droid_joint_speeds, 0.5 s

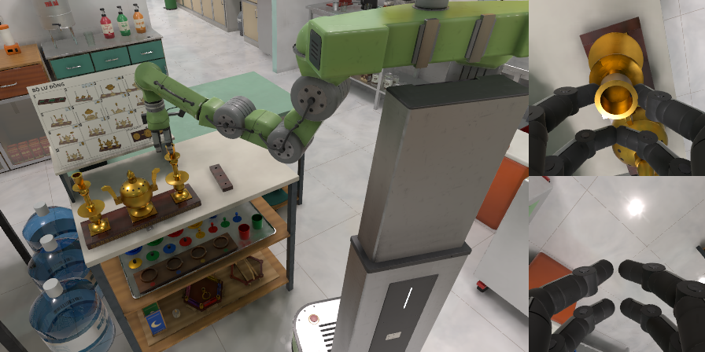R joints 44 -14 51 92 118 156 6, 387 -464 206, 22 -10 -97, 42 91 0, 3, tips 19 -10 146, 18 10 146, -18 10 147, -18 -10 147. L joints 51 26 62 22 125 141 76, 419 621 250, -1 0 -100, -100 -4 1, 22, tips 19 18 147, 18 -20 147, -18 -5 141, -18 5 141. Torso joints 773. Base. Camera -647 470 901, 78 -14 -61, -20 -98 -3

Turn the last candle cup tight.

[0.00, 0.00, 0.01, 0.00, 0.00, 0.01, 0.00, 0.97, 0.000, 0.000, 0.000, 0.000, 0.000, 0.000, 0.000, 0.000, 0.000, 0.000, 0.000, 0.000, -0.07, 0.01, 0.10, -0.18, 0.10, -0.14, -2.05, 0.94, -0.002, 0.005, 0.004, 0.000, -0.005, 0.005, 0.000, -0.005, 0.005, 0.000, 0.004, 0.005, -0.001, 0.000, 0.000, 0.000]
